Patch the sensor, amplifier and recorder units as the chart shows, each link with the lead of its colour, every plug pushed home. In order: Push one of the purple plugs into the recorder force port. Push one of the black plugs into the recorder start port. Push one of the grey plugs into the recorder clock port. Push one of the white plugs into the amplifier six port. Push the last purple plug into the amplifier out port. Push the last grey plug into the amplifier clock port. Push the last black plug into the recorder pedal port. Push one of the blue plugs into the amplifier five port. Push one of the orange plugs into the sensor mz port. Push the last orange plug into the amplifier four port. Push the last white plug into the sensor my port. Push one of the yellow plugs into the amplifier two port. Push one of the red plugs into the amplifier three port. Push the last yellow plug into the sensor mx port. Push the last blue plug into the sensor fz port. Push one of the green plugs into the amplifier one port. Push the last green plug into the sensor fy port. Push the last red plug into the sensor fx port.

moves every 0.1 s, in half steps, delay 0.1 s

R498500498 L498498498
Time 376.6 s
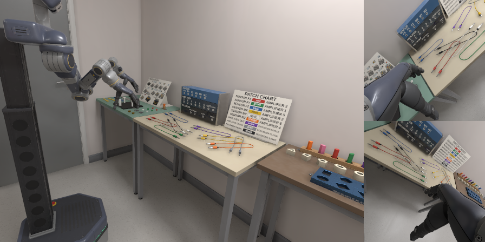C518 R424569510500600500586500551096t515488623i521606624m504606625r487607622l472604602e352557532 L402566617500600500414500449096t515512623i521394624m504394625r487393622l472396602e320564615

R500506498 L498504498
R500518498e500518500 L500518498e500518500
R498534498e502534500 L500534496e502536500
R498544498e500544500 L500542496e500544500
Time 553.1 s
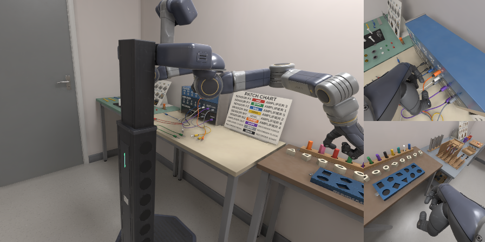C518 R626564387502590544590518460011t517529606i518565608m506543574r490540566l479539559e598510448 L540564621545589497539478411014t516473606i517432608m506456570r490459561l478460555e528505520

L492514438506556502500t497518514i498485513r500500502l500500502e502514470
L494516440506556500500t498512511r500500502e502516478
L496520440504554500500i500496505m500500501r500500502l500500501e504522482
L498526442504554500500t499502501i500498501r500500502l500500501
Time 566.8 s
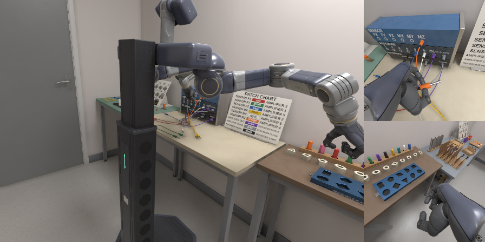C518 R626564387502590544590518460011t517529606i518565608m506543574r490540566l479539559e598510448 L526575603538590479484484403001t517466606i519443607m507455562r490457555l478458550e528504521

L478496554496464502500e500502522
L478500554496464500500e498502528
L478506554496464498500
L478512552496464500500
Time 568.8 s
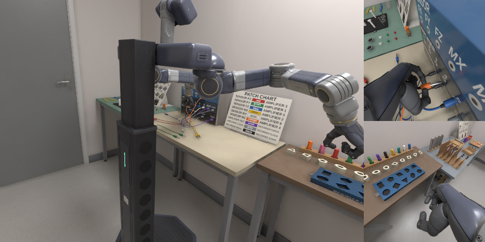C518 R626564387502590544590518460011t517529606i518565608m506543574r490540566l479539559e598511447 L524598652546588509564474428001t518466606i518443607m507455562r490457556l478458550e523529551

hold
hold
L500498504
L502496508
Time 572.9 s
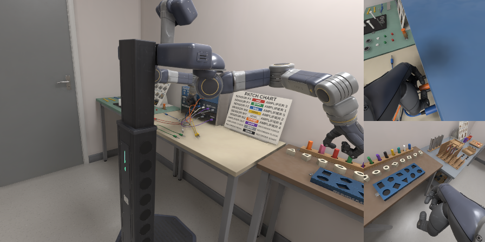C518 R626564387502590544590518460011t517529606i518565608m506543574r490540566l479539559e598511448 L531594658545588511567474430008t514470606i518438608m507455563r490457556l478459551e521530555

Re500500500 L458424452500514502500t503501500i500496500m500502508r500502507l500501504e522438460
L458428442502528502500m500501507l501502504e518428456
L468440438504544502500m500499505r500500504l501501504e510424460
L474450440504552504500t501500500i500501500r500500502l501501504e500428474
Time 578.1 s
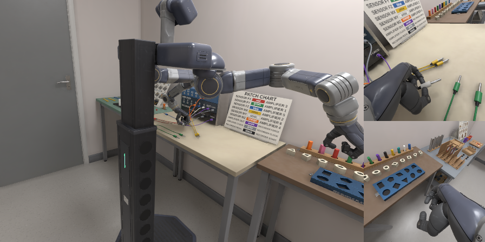C518 R626564387502590544590518460011t517529606i518565608m506543574r490540566l479539559e598511448 L508610576503592461400500492001t518464605i518441607m507455562r490459556l478459551e522523553

L500414518498482504500t501489494i502511494r499498500e504440484
L502434526498472506500t502487492i503513492m500500501e500450488
L502452530498468506500t502488493i503513493r500499500e500458488
L502464532498466508500t501492496i502508496m500501500r500499499e498468490
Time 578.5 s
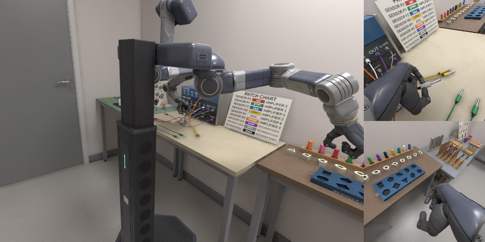C518 R626564387502590544590518460011t517529606i518565608m506543574r490540566l479539559e598511448 L509595581507592461404496473001t518464605i518442606m507454562r490457556l478458550e523512550

L504470530496466508500t500494497i501507497
L504474530496466506500
L502476530496466506500t500493497i501507496
L502478530496466506500t501491497i502509496m500500501
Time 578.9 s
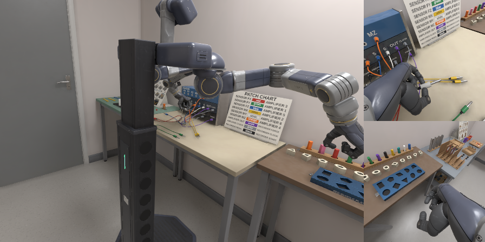C518 R626564387502590544590518460011t517529606i518565608m506543574r490540566l479539559e598511448 L510589588512591460415489449001t518465605i518441607m507455562r490456555l478458550e523506547

L504478530496466506500e500478484
L504478530496464506500e500478482
L502478530494464506500e502484482
L502480530494466506500e502486484
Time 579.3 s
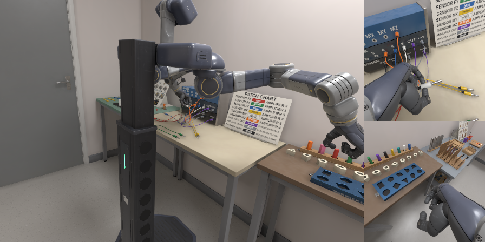C518 R626564387502590544590518460011t517529606i518565608m506543574r490540566l479539559e598511448 L512584595519590461433483428001t518465606i519442607m507455563r490456555l478458550e523502544

L504480530494468506500e502488484
L504482530494466504500e502490484
L502482530494466504500e502492486
L502480530494466504500e502492486
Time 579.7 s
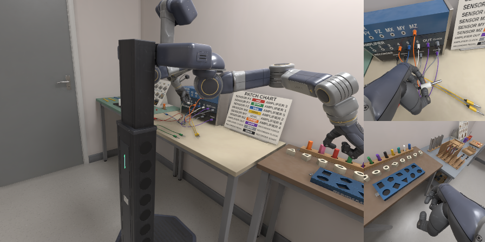C518 R626564387502590544590518460011t517529606i518565608m506543574r490540566l479539559e598511448 L513580601526589462454477414001t518465606i519442607m507455563r490456555l478458550e523499541

L502482530492466504500e502494488
L502484528492466502500e502498490
L504484528494466502500e502498490
L504484530494464502500
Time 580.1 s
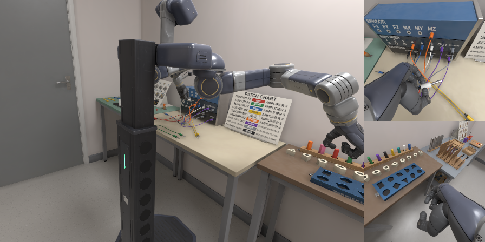C518 R626564387502590544590518460011t517529606i518565608m506543574r490540566l479539559e598511448 L515576608533587465479471407001t518465606i519442607m507455563r490456555l478458550e523498539

L504484530492464502500
L502486528492466500500
L502488530492466500500
L504488530492466500500
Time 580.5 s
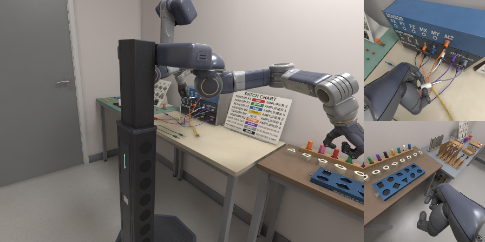C518 R626564387502590544590518460011t517529606i518565608m506543574r490540566l479539559e598511448 L517573615542586470504465407001t518465606i519442607m507455563r490456555l478458550e524499538

L504488530492466498500e500502504
L502488528492466498500e498502508
L502490528492464498500t502490495e500506506
L504490528494464498500
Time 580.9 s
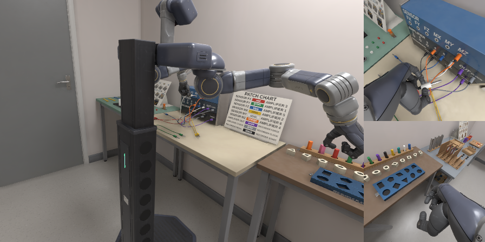C518 R626564387502590544590518460011t517529606i518565608m506543574r490540566l479539559e598511448 L518570622550583477528459413001t518465606i519442607m507455563r490456555l478458550e524500539

L506492530494466496500
L506494532492466494500
L508498534492466496500
L514506538494466496500
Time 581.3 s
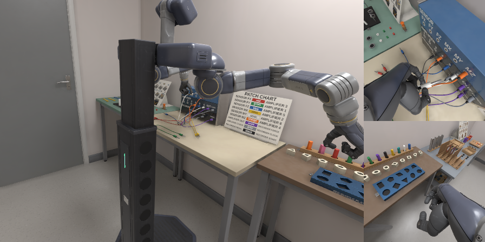C518 R626564387502590544590518460011t517529606i518565608m506543574r490540566l479539559e598511448 L521569628557581485546454424001t518464606i519442607m507455563r490456555l478458550e524502541

L524522542496472496500e498526526
L536542544498484496500t502488494i501511494
L540544542498492498500t502491495i501509495
L536528536t502490495i502510495
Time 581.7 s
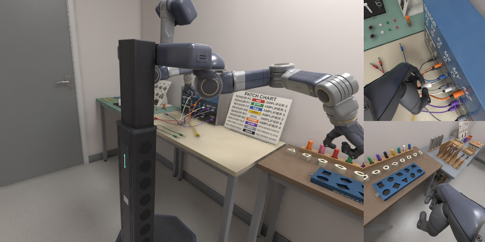C518 R626564387502590544590518460011t517529606i518565608m506543574r490540566l479539559e598511448 L529576639560579493558450435001t518464606i518442607m507455563r490456555l478458550e524511548

L524512524t502487493i503512493
L508502510t501488494
Lt501490495i499510494
hold
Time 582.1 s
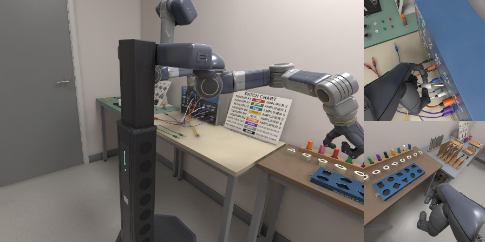C518 R626564387502590544590518460011t517529606i518565608m506543574r490540566l479539559e598511447 L533578642560579493558450435000t517464606i525443607m507455563r490456555l478458550e523514550

Lt504490495
Li499509495
hold
hold
